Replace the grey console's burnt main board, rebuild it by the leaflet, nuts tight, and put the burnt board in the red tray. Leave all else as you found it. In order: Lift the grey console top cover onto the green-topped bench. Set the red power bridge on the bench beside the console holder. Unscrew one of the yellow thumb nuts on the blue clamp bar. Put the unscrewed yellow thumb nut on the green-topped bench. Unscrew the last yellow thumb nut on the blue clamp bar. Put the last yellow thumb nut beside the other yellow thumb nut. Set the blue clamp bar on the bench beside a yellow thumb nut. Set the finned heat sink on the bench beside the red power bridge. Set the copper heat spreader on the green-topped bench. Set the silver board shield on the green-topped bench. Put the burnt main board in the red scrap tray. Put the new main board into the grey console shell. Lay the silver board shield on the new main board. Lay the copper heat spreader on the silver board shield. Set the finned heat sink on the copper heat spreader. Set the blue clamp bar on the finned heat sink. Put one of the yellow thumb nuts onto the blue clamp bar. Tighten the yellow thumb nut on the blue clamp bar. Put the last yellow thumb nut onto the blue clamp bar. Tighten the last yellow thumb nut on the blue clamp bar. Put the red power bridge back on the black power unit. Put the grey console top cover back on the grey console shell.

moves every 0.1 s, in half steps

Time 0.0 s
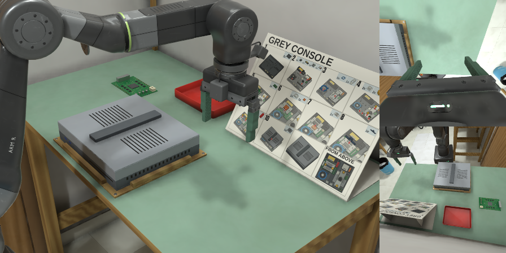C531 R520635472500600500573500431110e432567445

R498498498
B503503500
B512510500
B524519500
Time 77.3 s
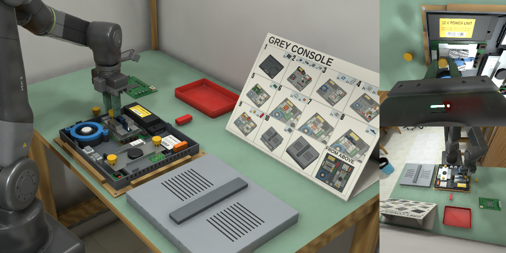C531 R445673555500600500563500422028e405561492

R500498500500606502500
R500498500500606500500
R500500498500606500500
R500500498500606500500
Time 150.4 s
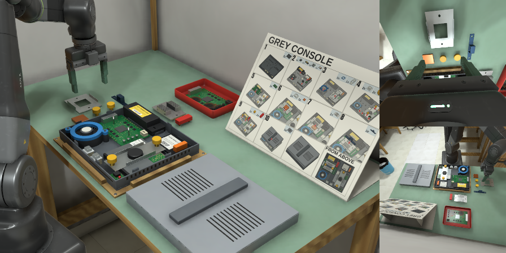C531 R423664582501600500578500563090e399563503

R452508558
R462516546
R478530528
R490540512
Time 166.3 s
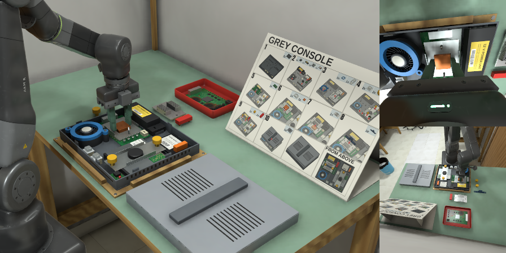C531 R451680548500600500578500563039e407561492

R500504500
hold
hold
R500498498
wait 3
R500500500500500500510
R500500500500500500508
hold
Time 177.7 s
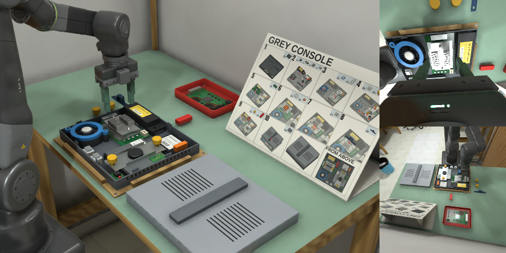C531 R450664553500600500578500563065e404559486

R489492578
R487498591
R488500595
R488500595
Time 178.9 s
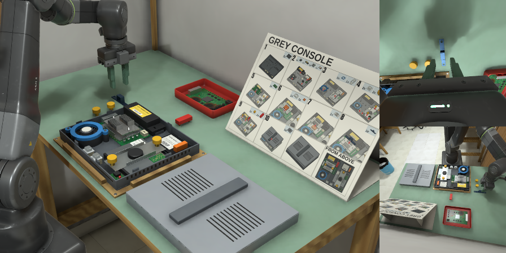C531 R444671597500600499578500563036e409573521

R500506498
hold
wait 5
R501498496
hold
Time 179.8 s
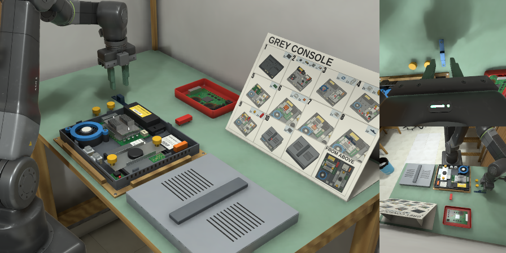C531 R444672596500600500578500563036e409573521

R499498496
hold
hold
R500514498
R500530498
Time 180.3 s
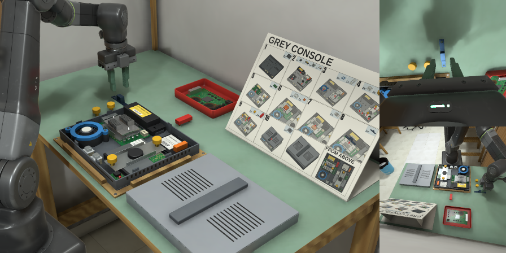C531 R444674596500600500578500563036e409573521

R500536498
R499534496
R500526498
R500516498
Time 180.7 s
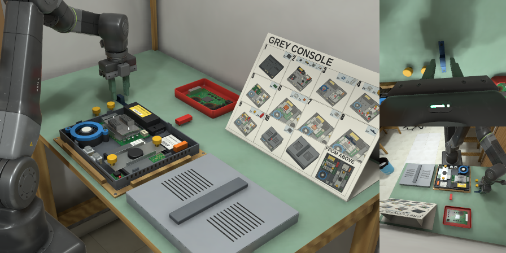C531 R444681596500600500578500563036e410575524

hold
hold
R500498498500500500464
hold
hold
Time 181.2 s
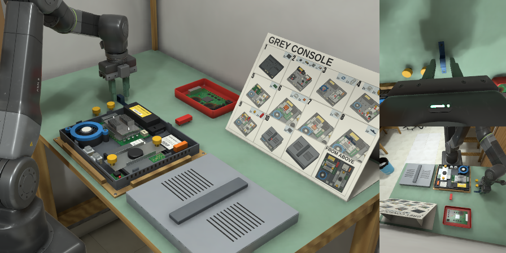C531 R444682596500600500578500563026e410575525

hold
hold
hold
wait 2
R500476498
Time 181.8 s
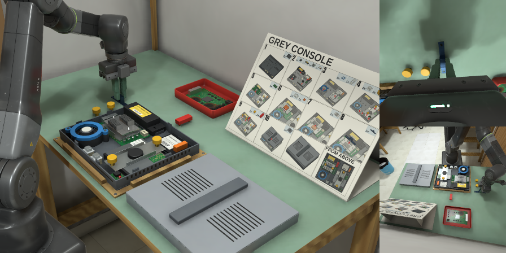C531 R444681596500600500578500563013e410575525

R499450496
R499430494
R500426488
R505442467
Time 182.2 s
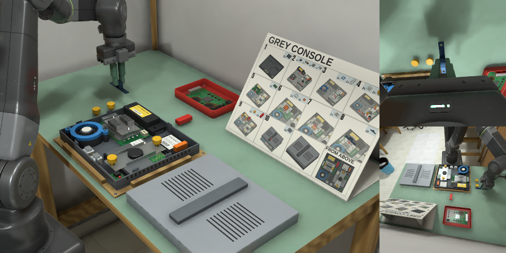C531 R444667594500600500578500563013e409571519

R509464440
R512484415
R513494399
R514498393
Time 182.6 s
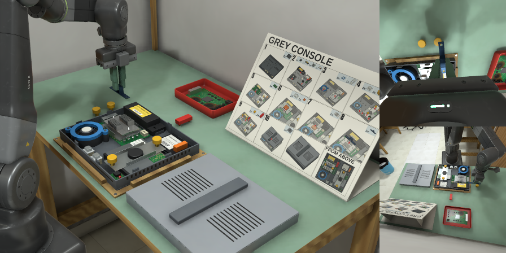C531 R447664575500600500578500563013e407565505

R514498393
R513498395
R512500401
R511512422
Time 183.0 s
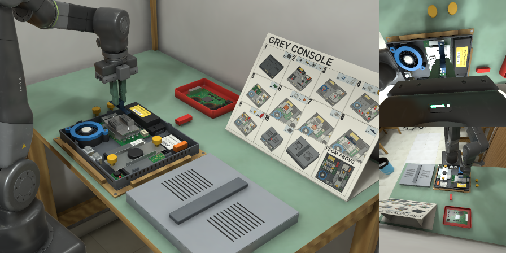C531 R450664553500600500578500563013e405560488

R508522444
R503524469
R500520488
R500512498
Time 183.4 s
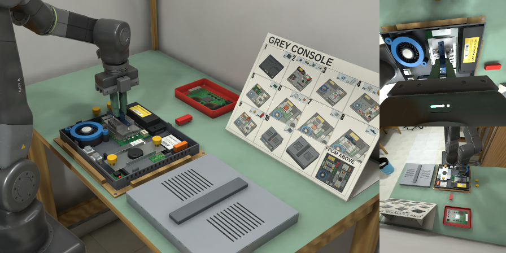C531 R451669547500600500578500563013e404559486

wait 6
R500500500
hold
R500500500
hold
hold
hold
R500500500
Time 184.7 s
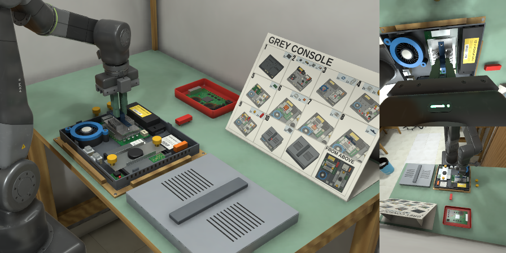C531 R451670548500600500578500563013e405559486

R500504500
R500506500
R500508498
R500508498
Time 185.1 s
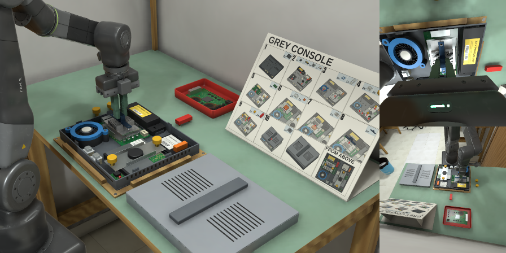C531 R451671548500600500578500563013e405560487

R500508498
R500508498
R500508500
R500508500
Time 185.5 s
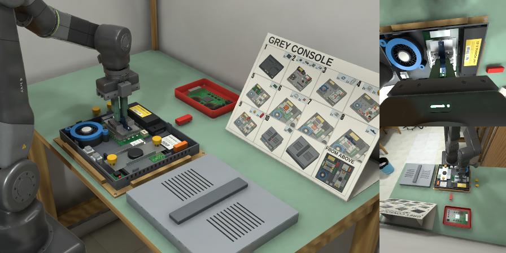C531 R451673548500600500578500563013e406560488

R500506498
hold
hold
R500500500500500500511
hold
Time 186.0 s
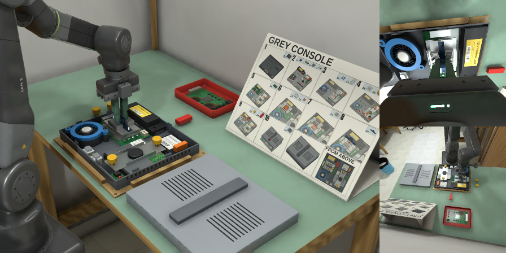C531 R451674548500600500578500563013e406560489

hold
hold
R498496498
R498480498
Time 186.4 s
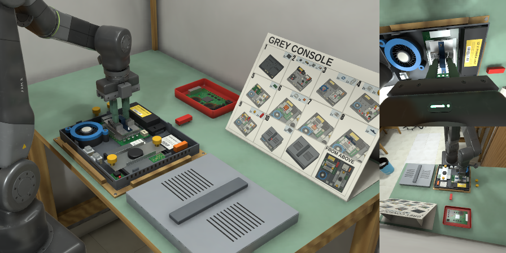C531 R451674548500600500578500563024e406560489

R500462498
R500454500500498500500
R497456507500492500512
R491468524500472500500
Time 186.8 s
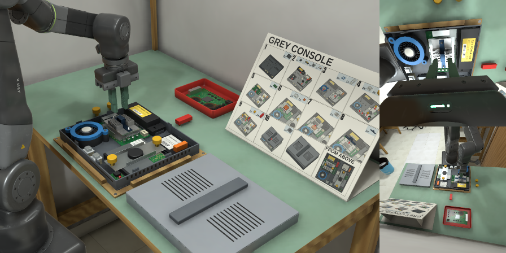C531 R451665548500600500576500565024e404559484

R486482543500450500500
R478494558500430500500
R476500568500416500500
R475500575500410502500
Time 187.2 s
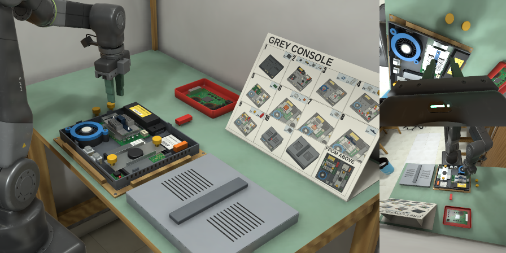C531 R447662561500600500535500594036e404560491

R473500575500410502500
R474500571502412500500
R475500564502418500500
R480506554502432500500
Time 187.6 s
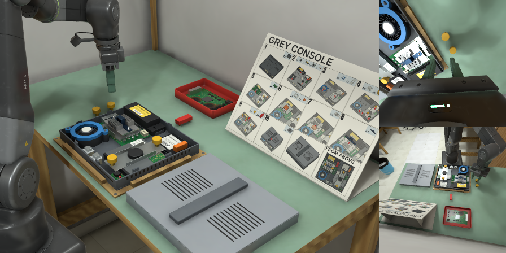C531 R441663577500600500469500595036e405563502

R484516543502446500500
R492530526500466500500
R496540511500484502500
R498534502
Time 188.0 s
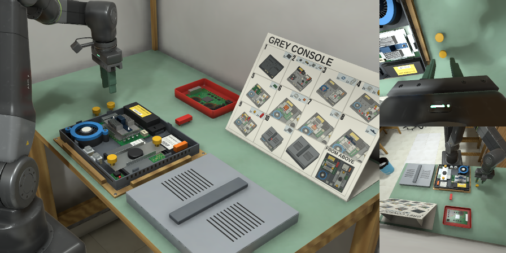C531 R438669584500600500443500582036e405566509

R500522498
R500510498
hold
hold
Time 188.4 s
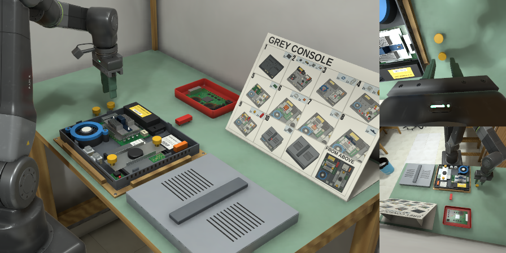C531 R438672584500600500443500582036e406567511

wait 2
R500514498
R500530498
R502536498
R502534498
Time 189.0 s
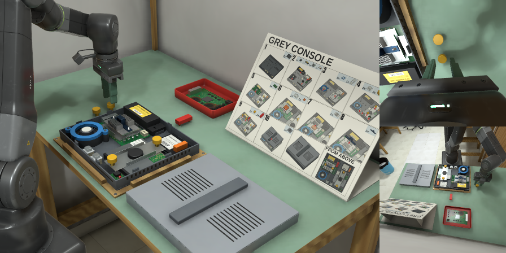C531 R439678584500600500443500582036e406568513

R499526496
R500518498
hold
R500500498
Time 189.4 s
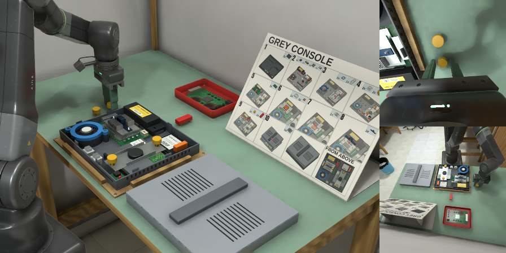C531 R439682584499600500443500582036e407569516

R500498498500498498464
hold
hold
hold
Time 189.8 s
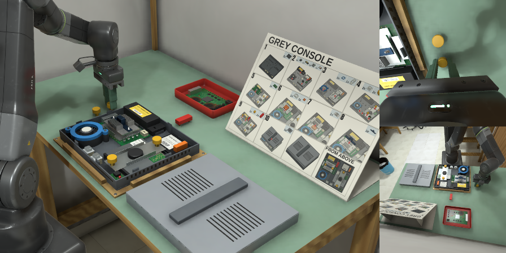C531 R439682584500600500442501582023e407570516

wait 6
R499498496
hold
hold
R500498498
hold
R500494498
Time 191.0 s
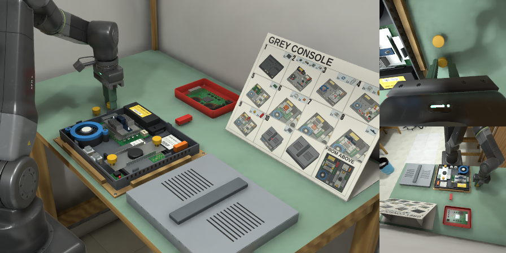C531 R439682583500600500442501582023e407569516

R500478498
R500458498
R499436496
R501426492
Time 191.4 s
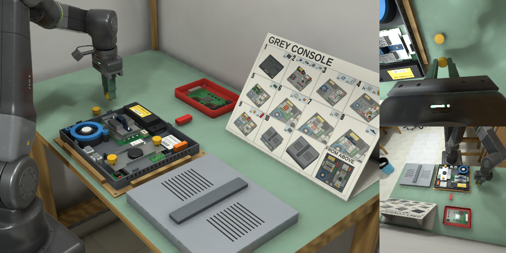C531 R439671583500600500442500582023e406567511

R505438477500494500500
R510458458500486500500
R514478431500480502500
R517492412500474500500
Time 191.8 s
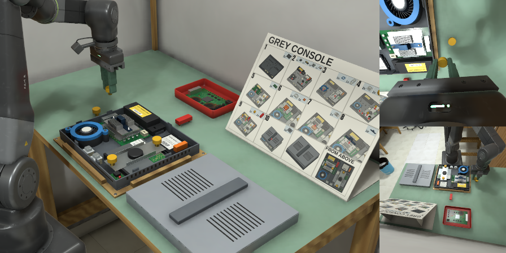C531 R441664572500600500433500574023e404563500

R519500410500474500500
R516506419500476500500
R513518439500482500500
R509528462498488500500
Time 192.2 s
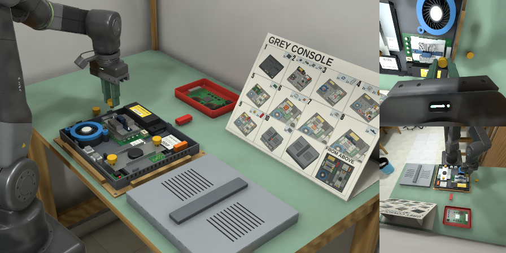C531 R444667556500600501422499562023e403560489

R503528481
R501522494500498498500
hold
R500502500
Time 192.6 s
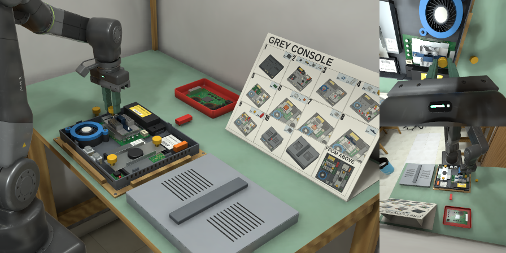C531 R445671555500600500421500561023e404560490

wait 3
R500500500
R500500502
R500502502
R500506500
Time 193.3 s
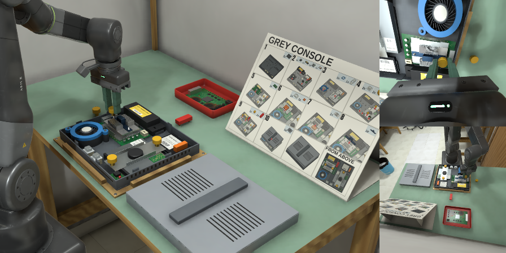C531 R445671556500600500421500561023e404560491

R500508498
R500510498
hold
R500502500
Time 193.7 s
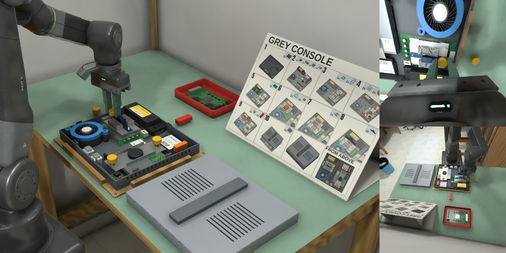C531 R445673555500600500421500561023e405561492

hold
hold
R500500498500522500500
R500500498500550500500
R500500498500576500500
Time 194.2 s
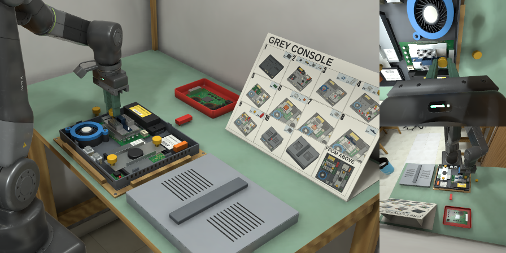C531 R445673555500600500439500579023e405561492

R500500498500594500500
R500500500502602500500
R500500500502606500500
R500500500500606500500
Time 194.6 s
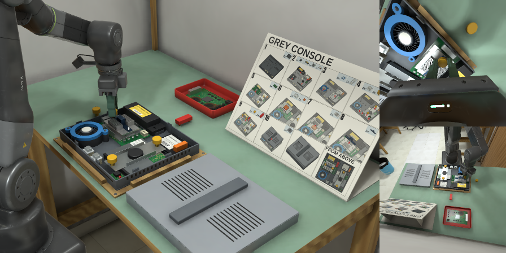C531 R445673555500600500514500599023e405561492

R500500500502604500500
R500500500502604500500
R500500500500606500500
R500500500502606500500
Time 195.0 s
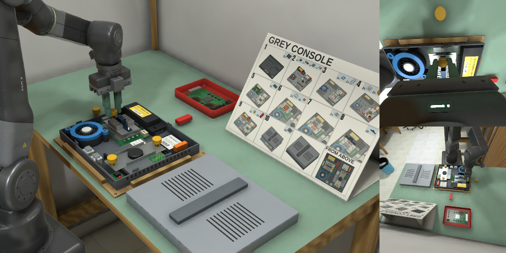C531 R445673555500600500581500558023e405561492

R500500500502606500500
R500500500500606500500
R500500502500606500500
R500500502502604500500
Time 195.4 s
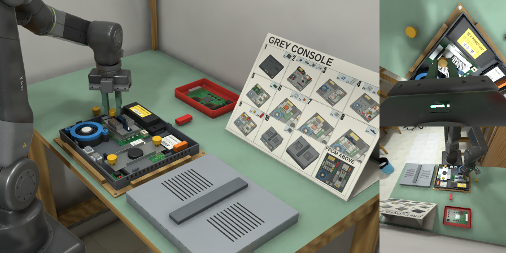C531 R445673555500600500598500481023e405561492

R500500502502604500500
R500502502500606500500
R502502500500606500500
R502502500502606500500
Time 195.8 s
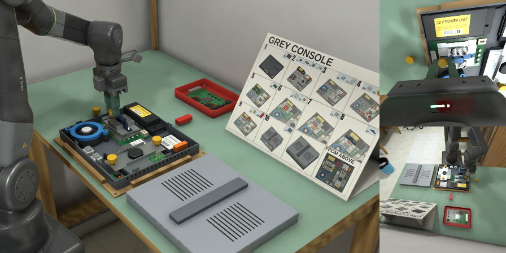C531 R445673555500600500554500416023e405561492

R502502500500606500500
R502502500500604500500
R502502500500604500500
R502502500500606500500
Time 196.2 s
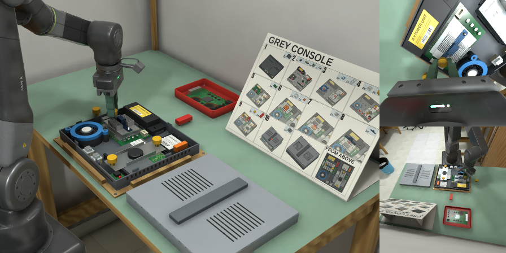C531 R445673555500600500476500403023e405561492

R502502500500606500500
R502502500500606500500
R502502500500606500500
R502502500500604500500
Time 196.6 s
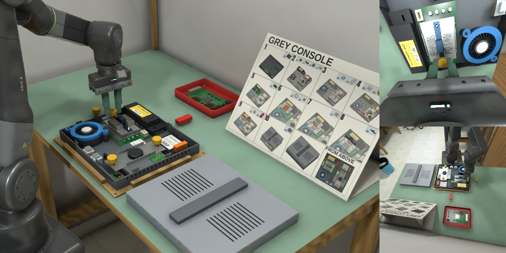C531 R445673556500600500413500451023e405561492

R502502498500600500500
R502502498500582500500
R500502498500560500510
R500502498500532500505
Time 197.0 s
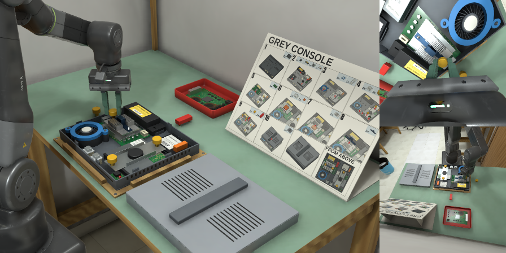C531 R445673556500600500400500504024e405561492

R500502498500510500500
hold
hold
hold
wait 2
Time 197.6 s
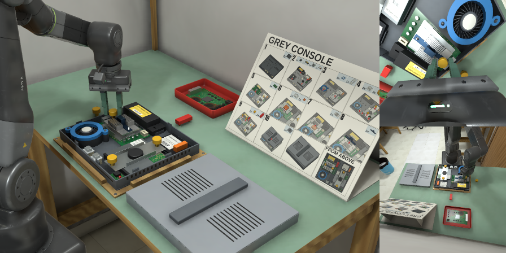C531 R445673555500600500400500506028e405561492

R500498500500478500500
R500498500500450500500
R500500498500424500500
R500500498500404500500
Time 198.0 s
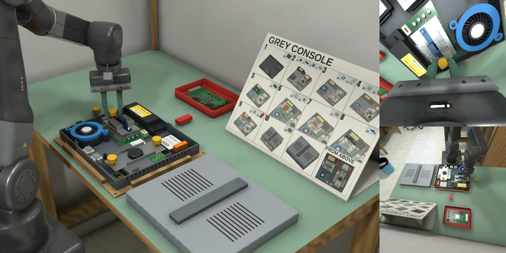C531 R445673556500600500404500471028e405561492

R500498498500396500500
R500498498500396500500
R500498498500394500500
R500500500500394500500
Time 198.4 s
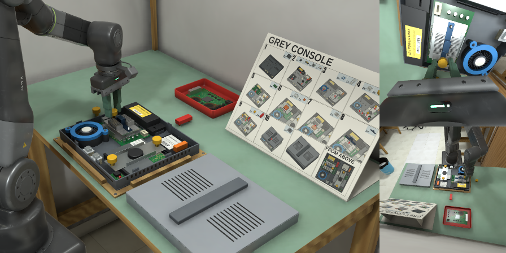C531 R445673555500600500455500411028e405561492

R500500500500394500500
R500498498500394500500
R500498498500394500500
R500500498500394500500
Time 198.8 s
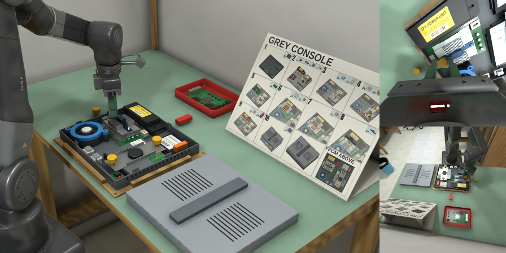C531 R445673555500600500534500406028e405561492

R500500500500394500500
R500498500500394500500
R500498498500394500500
R500498498500394500500
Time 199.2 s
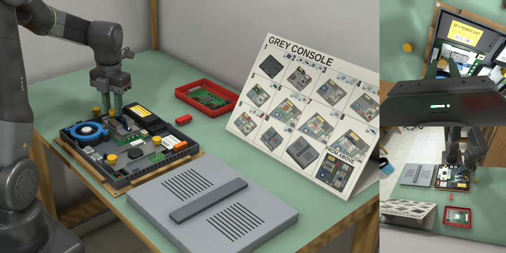C531 R445673555500600500592500461028e405561492

R500500498500394500500
R500500498500394500500
R500498498500394500500
R500498500502394500500
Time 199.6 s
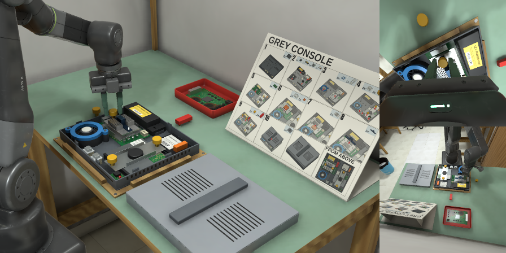C531 R445673555500600500592500540028e405561492

R500500500502396500500
R500500498500396498500
R500498498500394498500
R500498498500394500500
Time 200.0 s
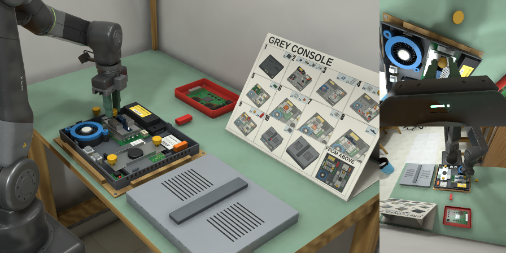C531 R445673555500600500534500594028e405560492

R500498498500394500500
R500500500500394500500
R500500500500394500500
R500498498500398500500
